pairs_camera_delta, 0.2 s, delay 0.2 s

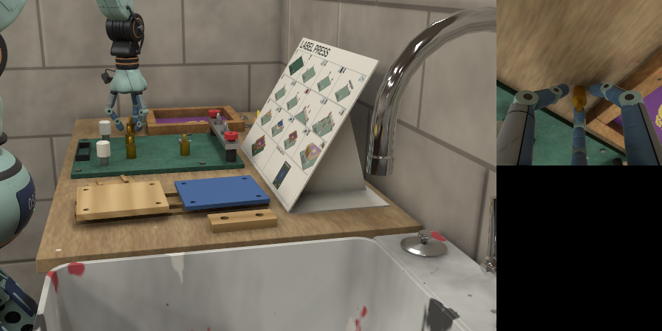R -311 -108 1533, -1 95 30, 92 -11 37, 36, tips 0 -26 147, 23 13 146, -22 13 147. Base. Camera 391, 1 -95 -30

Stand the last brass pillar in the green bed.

position x=+0 y=+0 z=+0 rotation rx=+0.1 ry=+0.0 rz=-0.1 grip=-9 thumb thumb_x=+0 thumb_y=+5 thumb_z=+0 index index_x=-3 index_y=-2 index_z=+0 middle middle_x=+4 middle_y=-3 middle_z=+0
